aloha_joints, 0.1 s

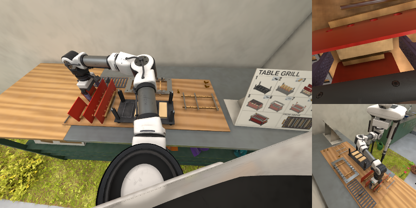R joints 18 100 -97 80 -79 86 -10, 790 225 48, 0 -1 -100, -95 32 0, 110. Torso joints 612. Base. Head -16 53. Camera 242 -20 536, 58 -17 -80, -28 -96 0
[0.307, 1.753, -1.688, 1.402, -1.371, 1.494, -0.168, 1.00, 0.612, 0.000, 0.000, 0.000, -0.280, 0.921]

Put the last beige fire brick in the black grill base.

[0.310, 1.732, -1.706, 1.410, -1.391, 1.470, -0.162, 1.00, 0.613, 0.000, 0.000, 0.000, -0.278, 0.920]
